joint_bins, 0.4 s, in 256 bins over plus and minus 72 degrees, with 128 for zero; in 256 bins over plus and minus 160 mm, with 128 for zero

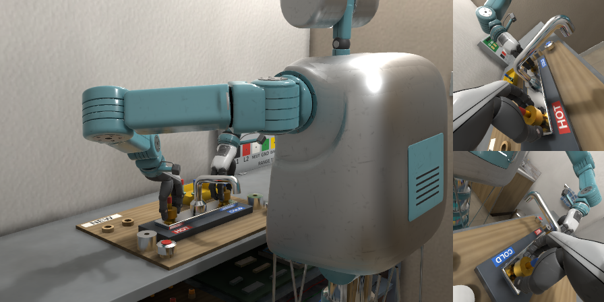R joints 81 32 -94 89 110 -55 -58, 440 -61 70, -1 0 -100, -23 97 0, 40, tips 15 19 124, 24 75 125, 7 75 125. L joints 94 49 -114 107 91 -31 -14, 445 143 70, 0 1 -100, -37 93 1, 40, tips 15 -19 125, 24 -74 126, 6 -74 125. Torso joints 355. Base. Camera -545 1053 546, 64 -73 -23, -75 -66 0

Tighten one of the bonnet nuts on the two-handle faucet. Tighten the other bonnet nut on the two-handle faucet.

128 111 131 102 139 94 78 107 128 128 128 128 128 128 128 128 128 103 133 156 146 58 98 219 107 128 128 128 128 128 128 128 128 128 128 128 128 128
